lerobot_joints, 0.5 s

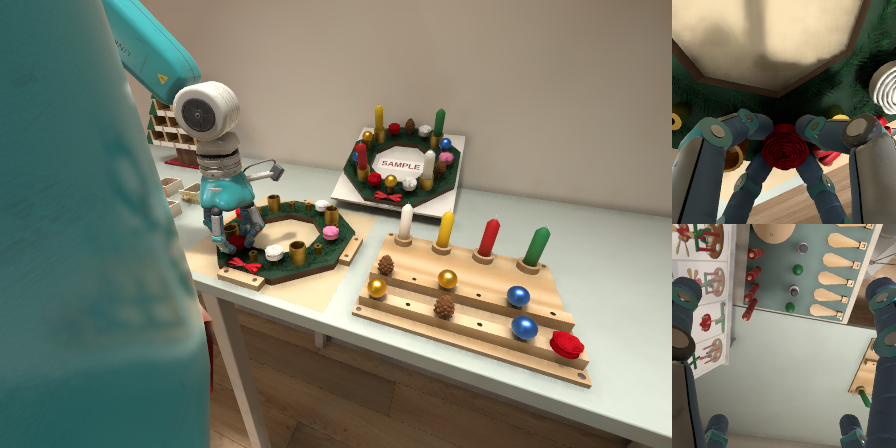R joints 101 56 -73 74 -74 104 133, 520 -255 406, 0 0 -100, 0 100 0, 126, tips 0 -73 123, 72 0 123, 0 72 123, -72 0 123. L joints 1 105 -51 122 -107 41 -11, 208 516 33, 0 1 -100, 72 -70 -1, 26, tips 0 20 123, 19 0 123, 0 -20 123, -20 0 123. Torso joints 553. Base. Head 57 31. Camera 126 75 313, 47 72 -51, 83 -55 0
{"right_j1.pos": 100.9, "right_j2.pos": 55.6, "right_j3.pos": -72.5, "right_j4.pos": 74.4, "right_j5.pos": -74.1, "right_j6.pos": 104.3, "right_j7.pos": 132.6, "right_grip.pos": 100, "right_thumb_x.pos": 0.0, "right_thumb_y.pos": -72.6, "right_thumb_z.pos": 123.2, "right_index_x.pos": 72.4, "right_index_y.pos": 0.0, "right_index_z.pos": 123.3, "right_middle_x.pos": 0.0, "right_middle_y.pos": 72.4, "right_middle_z.pos": 123.3, "right_ring_x.pos": -72.4, "right_ring_y.pos": 0.0, "right_ring_z.pos": 123.3, "left_j1.pos": 1.4, "left_j2.pos": 104.7, "left_j3.pos": -51.0, "left_j4.pos": 122.4, "left_j5.pos": -106.8, "left_j6.pos": 40.7, "left_j7.pos": -10.6, "left_grip.pos": 21, "left_thumb_x.pos": 0.0, "left_thumb_y.pos": 19.9, "left_thumb_z.pos": 122.6, "left_index_x.pos": 19.3, "left_index_y.pos": 0.0, "left_index_z.pos": 123.4, "left_middle_x.pos": 0.0, "left_middle_y.pos": -19.8, "left_middle_z.pos": 123.3, "left_ring_x.pos": -20.4, "left_ring_y.pos": 0.0, "left_ring_z.pos": 122.7, "t1.pos": 553.3, "forward.pos": 0.0, "left.pos": 0.0, "turn_left.pos": 0.0, "pan.pos": 56.6, "tilt.pos": 30.9}

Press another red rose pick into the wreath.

{"right_j1.pos": 101.0, "right_j2.pos": 55.5, "right_j3.pos": -72.5, "right_j4.pos": 74.3, "right_j5.pos": -74.1, "right_j6.pos": 104.3, "right_j7.pos": 132.6, "right_grip.pos": 100, "right_thumb_x.pos": 0.0, "right_thumb_y.pos": -72.5, "right_thumb_z.pos": 123.2, "right_index_x.pos": 72.3, "right_index_y.pos": 0.0, "right_index_z.pos": 123.3, "right_middle_x.pos": 0.0, "right_middle_y.pos": 72.3, "right_middle_z.pos": 123.3, "right_ring_x.pos": -72.3, "right_ring_y.pos": 0.0, "right_ring_z.pos": 123.3, "left_j1.pos": 2.8, "left_j2.pos": 109.1, "left_j3.pos": -49.3, "left_j4.pos": 126.1, "left_j5.pos": -102.5, "left_j6.pos": 41.8, "left_j7.pos": -9.9, "left_grip.pos": 26, "left_thumb_x.pos": 0.0, "left_thumb_y.pos": 23.1, "left_thumb_z.pos": 122.6, "left_index_x.pos": 23.3, "left_index_y.pos": 0.0, "left_index_z.pos": 123.5, "left_middle_x.pos": 0.0, "left_middle_y.pos": -23.7, "left_middle_z.pos": 123.3, "left_ring_x.pos": -22.8, "left_ring_y.pos": 0.0, "left_ring_z.pos": 122.7, "t1.pos": 553.4, "forward.pos": 0.0, "left.pos": 0.0, "turn_left.pos": 0.0, "pan.pos": 56.6, "tilt.pos": 30.9}
